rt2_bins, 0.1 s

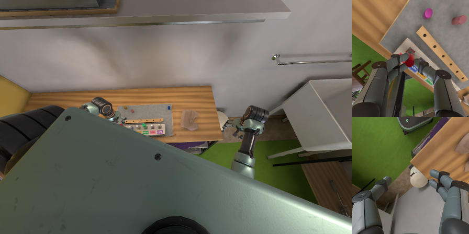R 453 -206 163, 0 0 -100, 32 95 0, 80, tips 0 -49 146, 12 48 146, -12 48 146. L 253 474 113, -3 -1 -100, 91 -42 -2, 9, tips 0 14 145, 12 -11 147, -12 -12 147. Base. Head 22 64. Camera 108 24 865, 40 16 -90, 37 -93 0

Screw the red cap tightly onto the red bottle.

0 128 128 128 128 128 128 93 128 128 128 128 128 128 128 128 128 128 128 127 128 128 94 255 128 127 128 128 128 128 128 128 128 128 128 128 128 128
